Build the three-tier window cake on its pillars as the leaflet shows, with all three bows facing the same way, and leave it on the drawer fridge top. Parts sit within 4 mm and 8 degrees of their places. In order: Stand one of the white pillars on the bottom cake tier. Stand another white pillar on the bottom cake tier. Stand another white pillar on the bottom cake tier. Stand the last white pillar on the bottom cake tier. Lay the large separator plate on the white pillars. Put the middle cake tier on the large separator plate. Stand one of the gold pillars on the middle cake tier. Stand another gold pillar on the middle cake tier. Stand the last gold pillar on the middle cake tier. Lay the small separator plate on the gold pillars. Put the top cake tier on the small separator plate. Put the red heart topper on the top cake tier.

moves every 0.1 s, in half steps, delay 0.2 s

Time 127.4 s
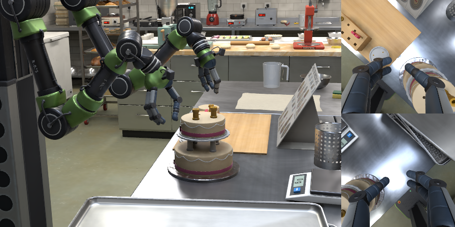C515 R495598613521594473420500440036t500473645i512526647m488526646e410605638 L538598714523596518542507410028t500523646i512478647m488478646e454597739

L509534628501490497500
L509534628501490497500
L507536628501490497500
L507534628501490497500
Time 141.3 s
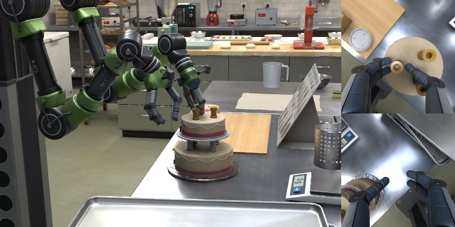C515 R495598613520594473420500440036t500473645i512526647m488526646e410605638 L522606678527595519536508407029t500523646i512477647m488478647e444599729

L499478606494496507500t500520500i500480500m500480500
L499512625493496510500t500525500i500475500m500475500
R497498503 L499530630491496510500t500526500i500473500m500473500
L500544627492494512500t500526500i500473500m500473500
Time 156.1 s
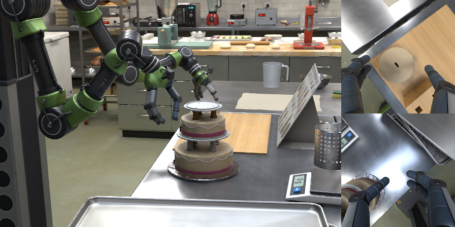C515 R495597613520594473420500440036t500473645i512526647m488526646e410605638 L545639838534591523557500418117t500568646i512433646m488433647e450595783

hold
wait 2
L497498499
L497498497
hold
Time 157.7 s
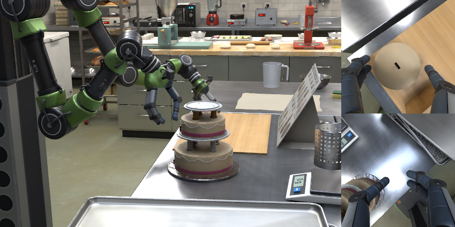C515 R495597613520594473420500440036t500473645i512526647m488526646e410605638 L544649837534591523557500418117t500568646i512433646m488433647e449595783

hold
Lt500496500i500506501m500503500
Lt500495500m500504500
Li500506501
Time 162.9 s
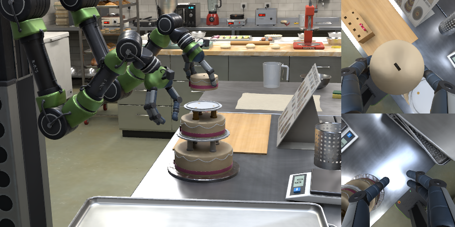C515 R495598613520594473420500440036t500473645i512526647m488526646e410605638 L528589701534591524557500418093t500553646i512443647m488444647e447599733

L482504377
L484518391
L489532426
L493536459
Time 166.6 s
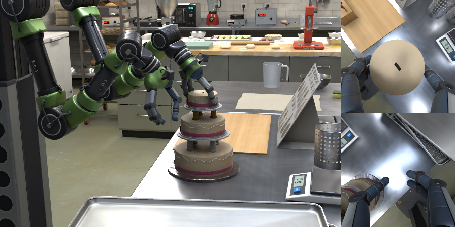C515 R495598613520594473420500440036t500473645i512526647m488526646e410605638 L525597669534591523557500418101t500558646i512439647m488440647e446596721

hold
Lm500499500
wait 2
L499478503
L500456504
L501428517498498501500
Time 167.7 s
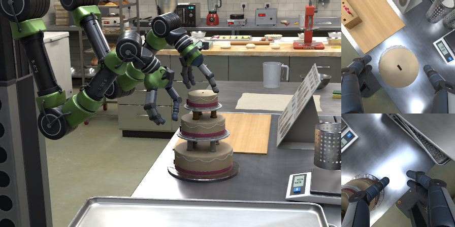C515 R495598612521594473420500440036t500473645i512526647m488526646e410605638 L525586672532592522559499419109t500563646i512437647m488437647e450593718

L515528636488478512500t500489500i500511500m500511500
L514536634486474513500t500488500i500511500m500511500
L513542632486472513500t500489500i500511500m500511500
L513546628485470515500t500488500i500512500m500511500
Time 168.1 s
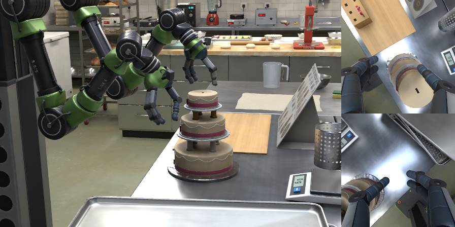C515 R495598613521594473420500440036t500473645i512526647m488526646e410605638 L528587694524595519568498427080t500548646i512452647m488451647e452595727

L515550627485470515500t500488500i500512500m500512500
L515552627485470515500t500488500i500512500m500512500
L513554628484470514500t500488500i500512500m500512500
L513554626484470514500t500494500i500511500m500511500
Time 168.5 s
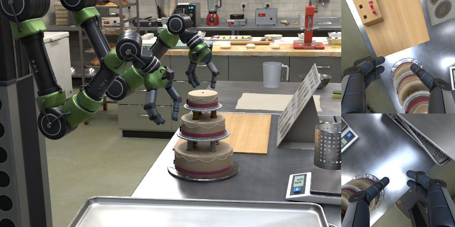C515 R495598613521594473420500440036t500473645i512526647m488526646e410605638 L530595716512598513580498440052t500534646i512466647m488465647e450599739

L513556626484470514500t500495500i500506500m500506500
L514558623484472514500t500497499i500501499m500502499
L514560623486472513500t500492498i500504499m500505499
L513562621486474513500t500499500i500501500m500502500
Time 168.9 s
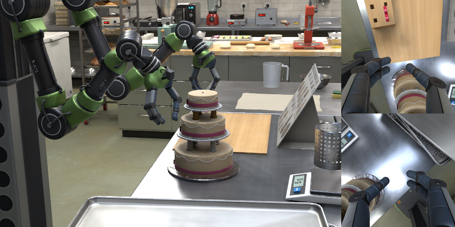C515 R495597613521594473420500440036t500473645i512526647m488526646e410605638 L533605738502600504589500455031t500525646i512477647m488476647e448601749

L512564620488476512500
L511564613489480509500
L509562603493484508500
L506554576495488504500
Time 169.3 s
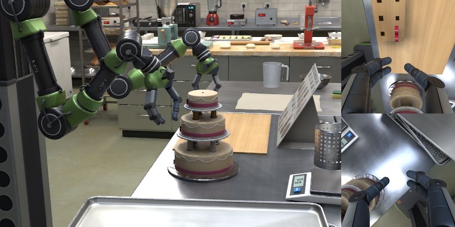C515 R495598613521594473420500440036t500473645i512526647m488526646e410605638 L535616759493600495595505469027t500522645i512478647m488478647e447601756

L503544547
L501526522500496500500
hold
L498502501500500500500
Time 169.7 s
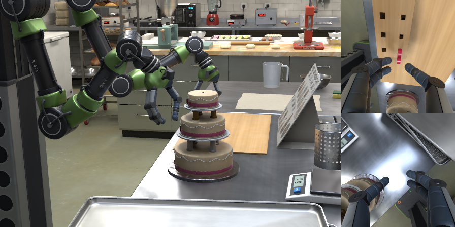C515 R495597613520594473420500440036t500473645i512526647m488526646e410605638 L537626771491599491597507476028t500523646i512478647m488478647e447601761

L497498499
L497498499
hold
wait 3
L498498496
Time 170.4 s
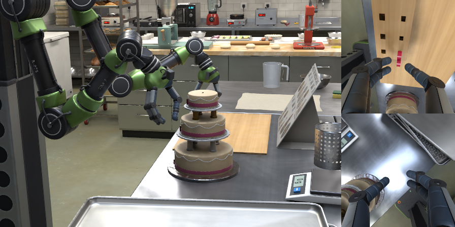C515 R495597613520594473420500440036t500473645i512526647m488526646e410605638 L537627772491599491597507476028t500523646i512478647m488478647e447601761

hold
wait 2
L497510499
L497524499502500499500
L497540499
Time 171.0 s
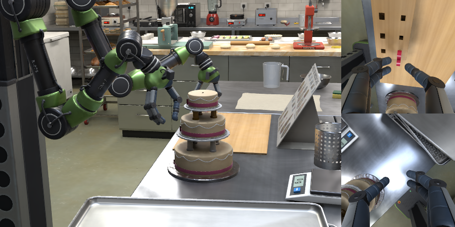C515 R495598613520594473420500440036t500473645i512526647m488526646e410605638 L537627771491599491597507476028t500523646i512478647m488478647e447601761

L497548499
L497546499
L497536499
hold
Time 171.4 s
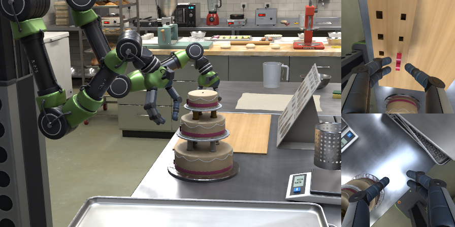C515 R495597613520594473420500440036t500473645i512526647m488526646e410605638 L537633771491599492597507476028t500523646i512478647m488478647e445602760

L497508499
hold
Lt500496500i500504500m500505500
L498498501t500495500i500505500
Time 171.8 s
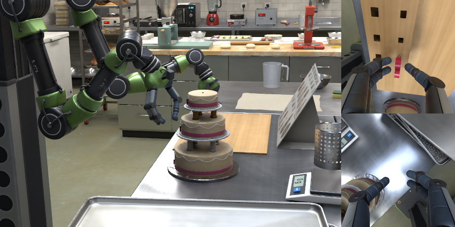C515 R495597613520594473420500440036t500473645i512526647m488526646e410605638 L537637771491599492597507476028t500523646i512478647m488478647e443602760

Lt500495500i500505500m500506500
Lt500495500i500505500m500506500
Lt500495500i500505500m500506500
Lt500495500i500505500m500506500
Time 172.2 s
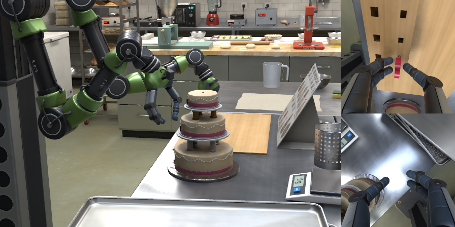C515 R495598613520594473420500440036t500473645i512526647m488526646e410605638 L537637771491599492597507476019t500519646i512482647m488483647e443602760

Lt500495500i500505500m500506500
Lt500495500i500505500m500506500
Lt500499500i500501500m500502500
Lt500491496i500507497m500508496
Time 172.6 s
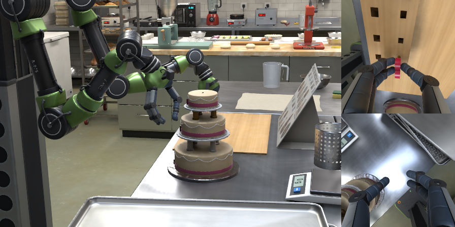C515 R495597613520594473420500440036t500473645i512526647m488526646e410605638 L537637771491599492597507476008t500513646i512487647m488489647e443602760

Lt500482491i500513494m500514493
Lt500477487i500518492m500518491
Li500517492m500518491
Li500518492m500519491
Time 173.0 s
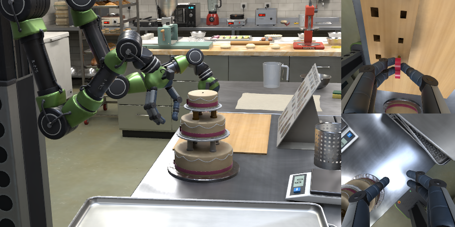C515 R495598613520594473420500440036t500473645i512526647m488526646e410605638 L537637771491599492597507476005t500512645i512489647m488490647e443602760

hold
hold
L497480499
L498460501
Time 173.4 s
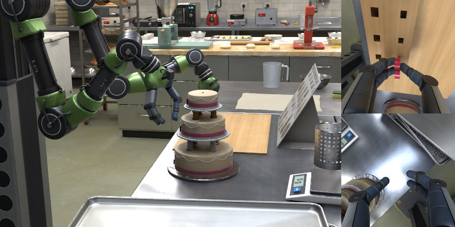C515 R495597613520594473420500440036t500473645i512526647m488526646e410605638 L537637771491599492597507476004t500511645i512489646m488490647e443602760

L503428503
L511406506
L524390509
L535386515
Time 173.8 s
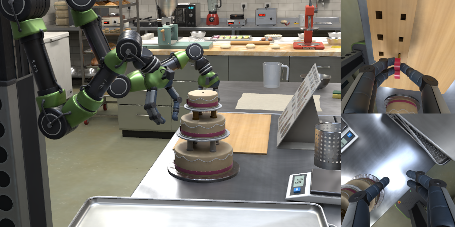C515 R495597613520594473420500440036t500473645i512526647m488526646e410605638 L537630772491599492597507476004t500511645i512489646m488490647e445602760

L541384519
L545384522
L547384521
L549384522
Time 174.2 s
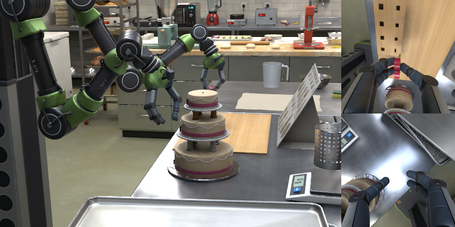C515 R495598613520594473420500440036t500473645i512526647m488526646e410605638 L543610774491599492597507476004t500510645i512489646m488490647e456597764

L549384522
L550384524
L550386524
L550388524
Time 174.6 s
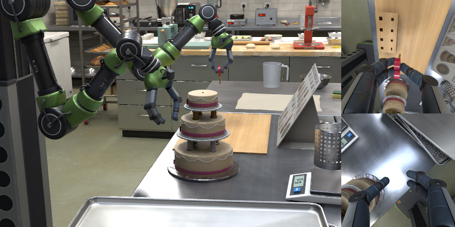C515 R495597613520594473420500440036t500473645i512526647m488526646e410605638 L552590778491599492597507476004t500510645i512489646m488490647e471587768

L549394522
L546404519
L534440513
L521476508
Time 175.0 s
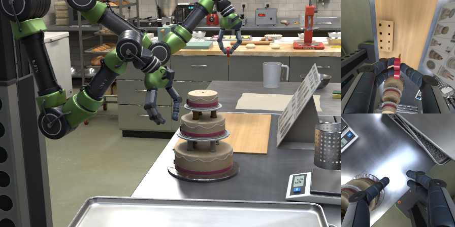C515 R495597613520594473420500440036t500473645i512526647m488526646e410605638 L562572782491599492597507476004t500510645i512489646m488490647e485573773

hold
hold
hold
Lt500480489i500518491m500520490
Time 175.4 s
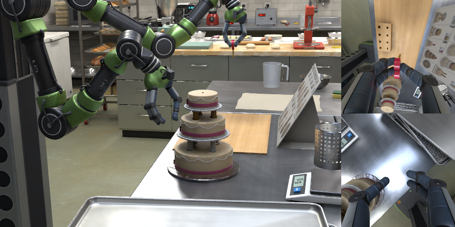C515 R495597613520594473420500440036t500473645i512526647m488526646e410605638 L566567784491599492597507476004t500510645i512489646m488490647e490565775

hold
hold
L497498499 B500498500
B499492500
B498484500
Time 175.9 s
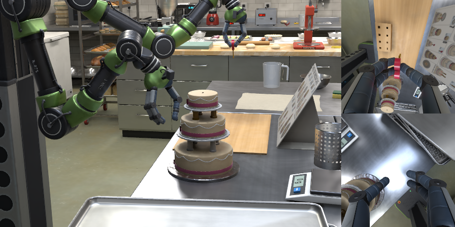C515 R495597613520594473420500440036t500473645i512526647m488526646e410605638 L566567784491599492597507476004t500511644i512489646m488491647e490566775

B497474500
B496466500
B495458500
B495451500
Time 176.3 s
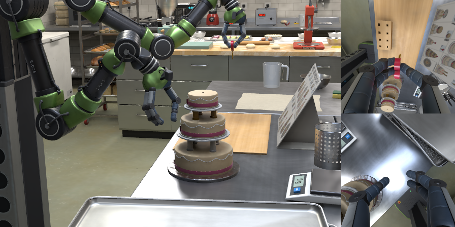C515 R493597608520594472420500440036t500473645i512526647m488526646e408605632 L564568779491599491597507476004t500511644i512489646m488491647e488566769

B494444500
B493439500
B492435499
B492431499
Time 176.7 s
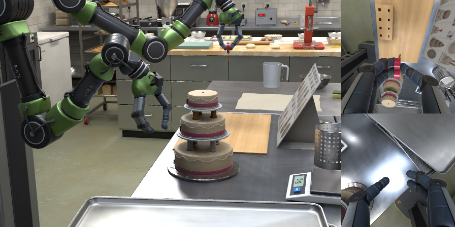C515 R486597588520594472420500440036t500473645i512526647m488526646e401605613 L557567759491599492597507476004t500511644i512489646m488491647e481566750

B492429500
B492428500
B492428500
B492429500
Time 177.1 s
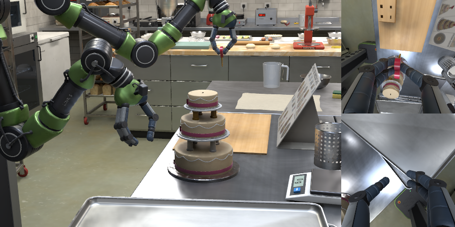C515 R476597561520594473420500441036t500473645i512526647m488526646e391605586 L547567732491599492597507476004t500511644i512489646m488491647e471566723

B492431500
B493435499
B493439499
B494445500
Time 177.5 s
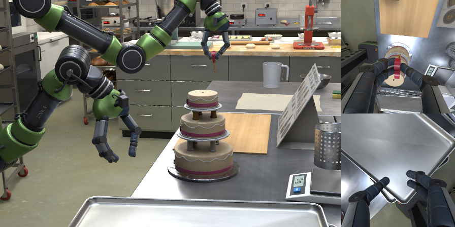C515 R466598533520594473420500441036t500473645i512526647m488526646e381605558 L537567703491599492597507476004t500511644i512489646m488491647e461566694

B495451500
B496458500
B496466500
Lt500480491 B497475500
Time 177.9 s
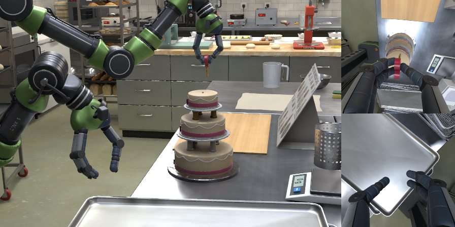C515 R458598509521594473420500441036t500473645i512526647m488526646e373605536 L529567680491599492597507476004t500511644i512489646m488491647e453566672

B498483500
hold
hold
hold
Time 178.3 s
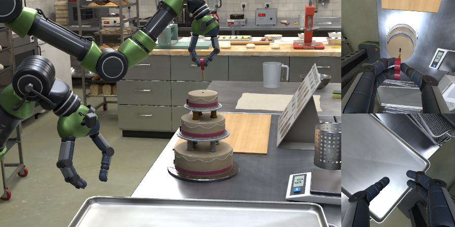C515 R454598498521594473420500441036t500473645i512526647m488526646e369605525 L525567669491599492597507476004t500511645i512489646m488491647e449566661

hold
hold
hold
L495512494
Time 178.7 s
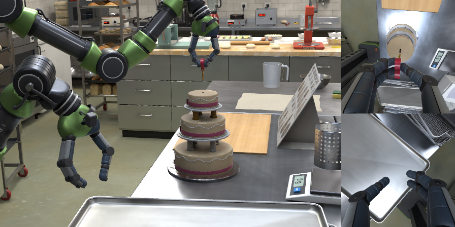C515 R454597499520594472420500441036t500473645i512526647m488526646e369605524 L526567670491599492597507476004t500511645i512489646m488491647e449566660

L497528497
L497540499
L498536501
L497526499
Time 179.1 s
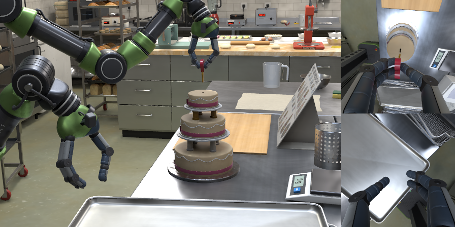C515 R454598499520594473420500441036t500473645i512526647m488526646e369605524 L525569669491599492597507476004t500511645i512489646m488491647e448567660

hold
hold
hold
hold
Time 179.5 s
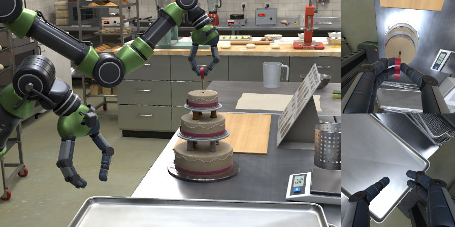C515 R454597499520594472420500441036t500473645i512526647m488526646e369605524 L525575670491599492597507476004t500511645i512489646m488491647e446569660

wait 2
L497500499500504500500
L497504499501506502500
L497504499499506503500
L497504499499506503500
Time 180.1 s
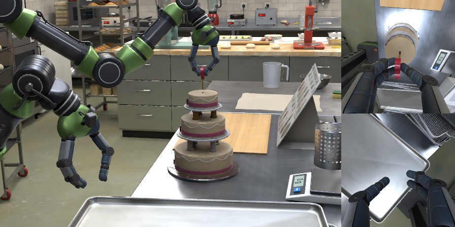C515 R454597499520594473420500441036t500473645i512526647m488526646e369605524 L525575669491599492597507475004t500511645i512489646m488491647e446570660

L497504499499506503500
L497506499501506502500
hold
L497500499500502500500
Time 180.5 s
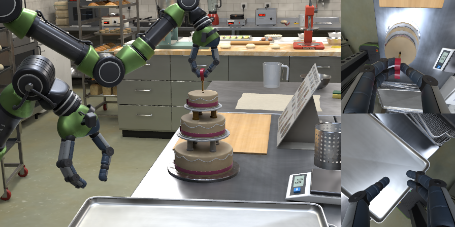C515 R454597499520594473420500441036t500473645i512526647m488526646e369605524 L525576669489599492595508471004t500511645i512489646m488491647e447569660

hold
hold
hold
hold
hold
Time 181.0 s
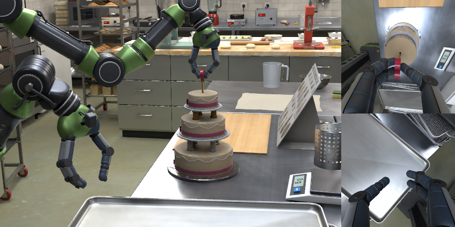C515 R454597499520594473420500441036t500473645i512526647m488526646e369605524 L525577670488599492595509470004t500511645i512489646m488491647e447569660

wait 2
L497500499
L498504501t500480490i500517492m500521489
L498510501
L496512500
L496512500
L496512500
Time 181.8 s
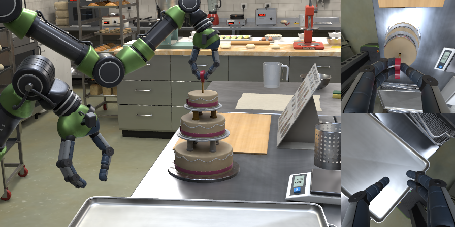C515 R454597499520594473420500441036t500473645i512526647m488526646e369605524 L525578670488599492595509470004t500511645i512489646m488491647e447569660

L497512499
L497514497
L497512497
L497512499
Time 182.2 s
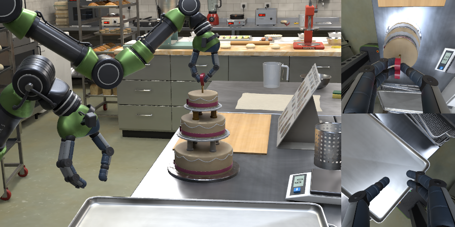C515 R454597499520594473420500441036t500473645i512526647m488526646e369605524 L525580670488599492595509470004t500511645i512489646m488491647e446571660

L497510499
L497512499
L497510499
hold
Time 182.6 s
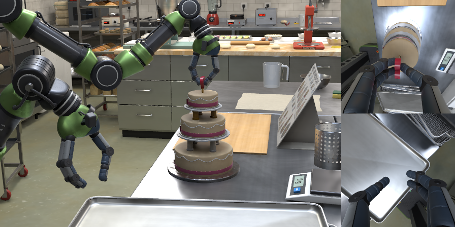C515 R454597499520594473420500441036t500473645i512526647m488526646e369605524 L525583670488599492595509470004t500511645i512489646m488491647e445572659

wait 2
Lt500489495i500509496m500511495
Lt500500501i500501500m500501500
Lt500501500i500499500m500499500
Lt500503500i500497500m500497500
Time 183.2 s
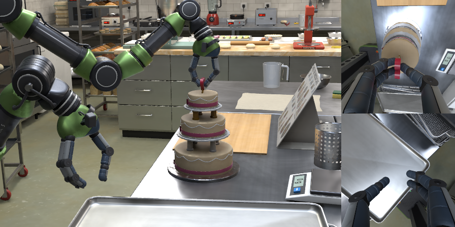C515 R454597499520594473420500441036t500473645i512526647m488526646e369605524 L525584670488599492595509470004t500511645i512489646m488491647e444572659

Lt500503499i500496499m500497499
Lt500508500i500492500m500490500
Lm500491500
hold
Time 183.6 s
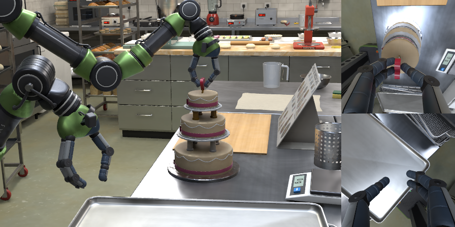C515 R454598499520594473420500441036t500473645i512526647m488526646e369605524 L525584670488599492595509470010t500514645i512486646m488488647e444572659

hold
Lt500501500
hold
hold
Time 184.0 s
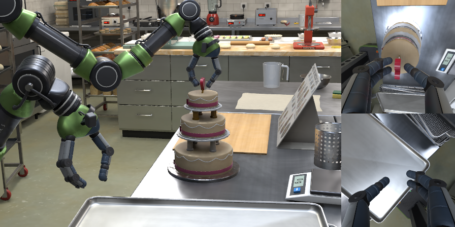C515 R454597499520594473420500441036t500473645i512526647m488526646e369605524 L525584670488599492595509470025t500522646i512479646m488479647e444572659

L497478499
L496456495
L489432476505500498500
L481422452514500492500
L471430421525502487500
L465448402532502483500
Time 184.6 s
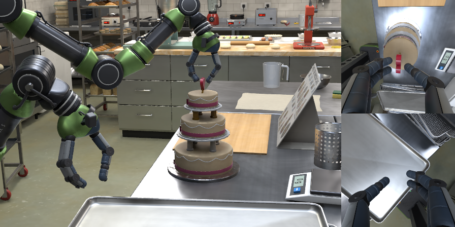C515 R454597499520594472420500441036t500473645i512526647m488526646e369605524 L525578669489599493595509470026t500522646i512479646m488479647e446570659

L462464390538504481500
L459474389539504480500
L460482391537504479500
L460492395534502483500
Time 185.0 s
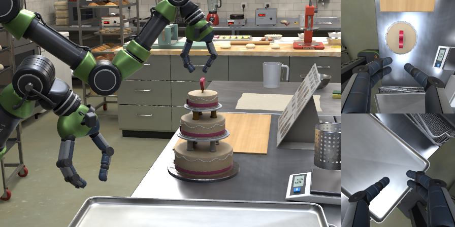C515 R454597499520594472420500441036t500473645i512526647m488526646e369605524 L520568654498600510595505470026t500522646i512479646m488479647e445574647

L469506420525502487500
L479518448515500493500
L489518476
L496510491502500499500
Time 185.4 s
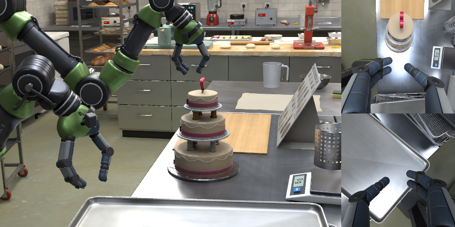C515 R454598499520594473420500441036t500473645i512526647m488526646e369605524 L514567637510595530595500469026t500522646i512479646m488479647e439581632

hold
hold
hold
hold
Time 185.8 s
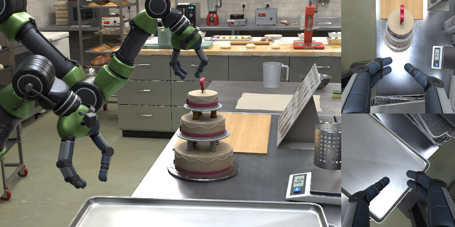C515 R454598499520594473420500441036t500473645i512526647m488526646e369605524 L513569634511594532595500469026t500522646i512479646m488479647e436583629

hold
hold
hold
hold
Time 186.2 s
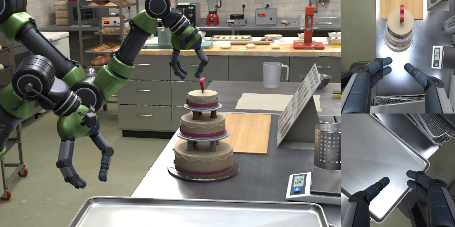C515 R454598499520594473420500441036t500473645i512526647m488526646e369605524 L513569634511594532595500468026t500522646i512479646m488479647e436583629

hold
hold
hold
